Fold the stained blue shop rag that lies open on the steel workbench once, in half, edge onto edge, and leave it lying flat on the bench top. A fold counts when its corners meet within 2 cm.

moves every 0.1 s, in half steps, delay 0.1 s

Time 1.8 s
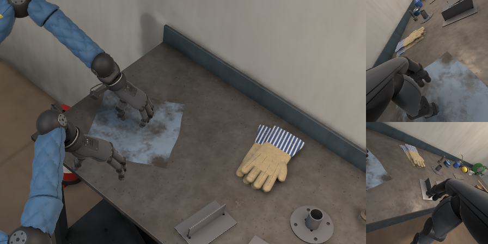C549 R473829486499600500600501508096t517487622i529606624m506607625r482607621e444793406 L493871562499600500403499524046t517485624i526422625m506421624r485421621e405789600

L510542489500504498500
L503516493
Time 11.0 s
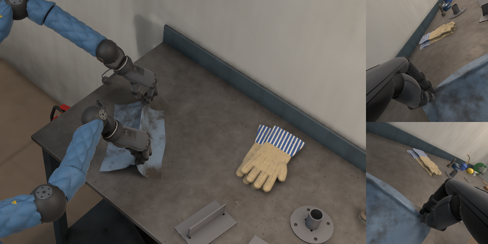C549 R500865527514599505599486497000t515539624i524549624m506551624r487548621e445819449 L503864581515599494401515501000t516462624i524450625m506450624r487452621e401798608

R536434496500502467500 L536434498499498469500
R532442497499502469500 L530440497499500469500
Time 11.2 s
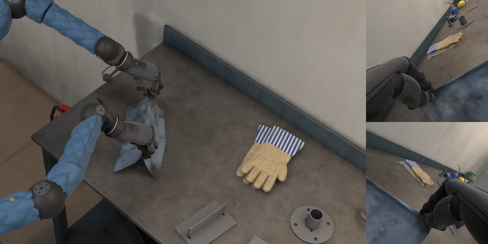C549 R505857527527596505596473496000t515539624i524549624m506551624r487548621e444815450 L508857581526596494404526501000t516462624i524450625m506450624r487452621e400797608

R524454496498502474500 L522452497500500473500
R515464494499500480500 L514468499499498480500
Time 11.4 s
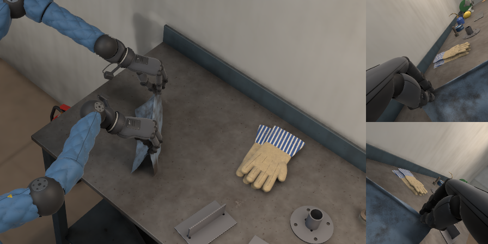C549 R509852527537593504593463496000t515539624i524549624m506551624r487548621e444813450 L511851581537593494407537501000t516462624i524450625m506450624r487452621e399797609

R509476496501500487500m500488494 L510476498499498488500
R501488496e500510502 L501486498
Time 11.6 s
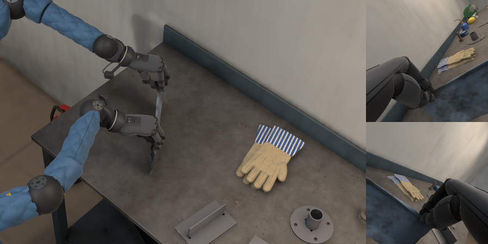C549 R511848527543590504590457496000t515539624i524548624m506551624r487548621e443811450 L513848581543590494410543500000t516462624i524450625m506450624r487452621e398799610

R470514495e508532490 L469514499501500498500
R437540496500500498500e511538485 L436542501501500496500
